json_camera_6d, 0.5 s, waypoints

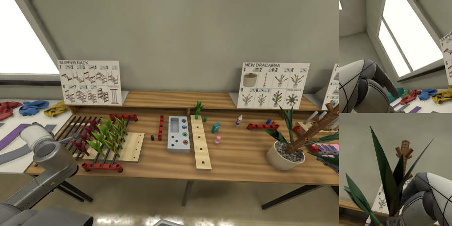R 637 182 533, -48 -7 88, 13 -99 -1, 0, tips 17 39 133, 18 61 135, 7 48 68, -11 46 61. L -554 89 566, -55 17 82, 63 73 27, 14, tips 15 -29 134, 17 -72 135, 7 -47 80, -11 -44 71. Base. Camera 714, 0 -73 -69
{"right": {"position": [0.637, 0.182, 0.533], "rotation": [-0.869, -0.105, -0.484, 0.128, -0.992, -0.013], "gripper": 0.000, "thumb": [0.017, 0.039, 0.133], "index": [0.018, 0.061, 0.135], "middle": [0.007, 0.048, 0.068], "ring": [-0.011, 0.046, 0.061]}, "left": {"position": [-0.554, 0.089, 0.566], "rotation": [0.546, -0.665, 0.510, 0.630, 0.727, 0.273], "gripper": 0.014, "thumb": [0.015, -0.029, 0.134], "index": [0.017, -0.072, 0.135], "middle": [0.007, -0.047, 0.080], "ring": [-0.011, -0.044, 0.071]}, "base": [0.000, 0.000, 0.000]}

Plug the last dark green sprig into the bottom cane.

{"right": {"position": [0.635, 0.188, 0.545], "rotation": [-0.877, -0.072, -0.475, 0.112, -0.992, -0.057], "gripper": 0.000, "thumb": [0.018, 0.049, 0.131], "index": [0.019, 0.052, 0.132], "middle": [0.007, 0.048, 0.069], "ring": [-0.011, 0.045, 0.061]}, "left": {"position": [-0.555, 0.089, 0.566], "rotation": [0.546, -0.665, 0.510, 0.630, 0.727, 0.273], "gripper": 0.014, "thumb": [0.015, -0.029, 0.134], "index": [0.017, -0.072, 0.135], "middle": [0.007, -0.047, 0.080], "ring": [-0.011, -0.043, 0.070]}, "base": [0.000, 0.000, 0.000]}
